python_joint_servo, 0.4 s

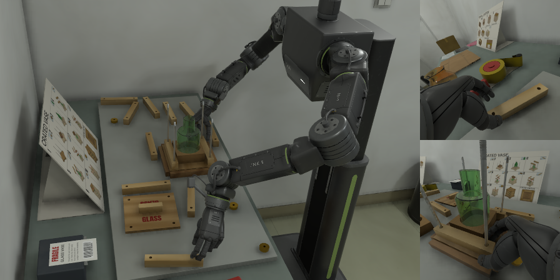R joints 4 49 -39 119 34 -38 61, 405 -105 904, -7 62 -78, 100 4 -5, 35, tips 12 16 104, 20 63 105, 5 63 105, -9 35 52, -18 33 47. L joints 73 61 -107 91 33 -66 144, 547 430 914, 35 -7 -93, -18 -98 0, 36, tips 12 -15 105, 20 -63 106, 5 -64 106, -9 -34 56, -18 -32 50. Torso joints 831. Base. Camera 770 1274 1788, -24 -82 -53, -97 25 5
right.servo_j([0.068, 0.848, -0.687, 2.081, 0.594, -0.669, 1.067])
right.gripper.move(0.035)
right.move_thumb(0.012, 0.016, 0.104)
right.move_index(0.020, 0.063, 0.105)
right.move_middle(0.005, 0.063, 0.105)
right.move_ring(-0.009, 0.035, 0.052)
right.move_little(-0.018, 0.033, 0.047)
left.servo_j([1.279, 1.057, -1.872, 1.585, 0.583, -1.152, 2.505])
left.gripper.move(0.036)
left.move_thumb(0.012, -0.015, 0.105)
left.move_index(0.020, -0.063, 0.106)
left.move_middle(0.005, -0.064, 0.106)
left.move_ring(-0.009, -0.034, 0.056)
left.move_little(-0.018, -0.032, 0.050)
torso.move(0.831)
base.move(0.000, 0.000, 0.000)

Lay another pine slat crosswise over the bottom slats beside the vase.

right.servo_j([0.076, 0.931, -0.656, 2.130, 0.668, -0.668, 1.071])
right.gripper.move(0.036)
right.move_thumb(0.013, 0.015, 0.104)
right.move_index(0.021, 0.065, 0.106)
right.move_ring(-0.009, 0.035, 0.054)
right.move_little(-0.018, 0.033, 0.049)
left.move_index(0.020, -0.064, 0.106)
left.move_ring(-0.009, -0.034, 0.055)
left.move_little(-0.017, -0.032, 0.050)
